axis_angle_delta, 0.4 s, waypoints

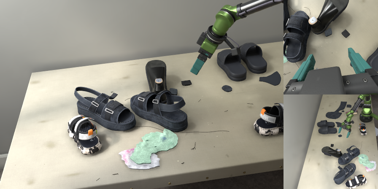R 505 133 792, 44 1 -90, 20 -98 9, 94. Camera -55 1121 1415, 55 -63 -55, -79 -61 -8

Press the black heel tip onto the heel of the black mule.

position: 3.7 -3.3 -3.0; rotation: 0.23 -0.11 -0.97 21.9
